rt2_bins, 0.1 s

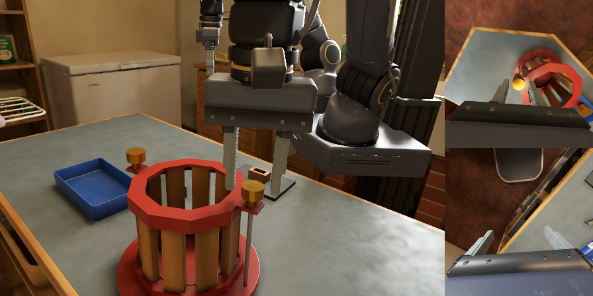R 444 -37 1022, 0 0 -100, 0 100 0, 110. L 364 629 999, 0 0 -100, 99 -15 0, 42. Base. Camera 402 954 1180, 0 -92 -40, -100 -1 3

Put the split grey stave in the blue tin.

0 128 128 128 128 128 128 0 133 117 138 128 128 133 158 128 128 128
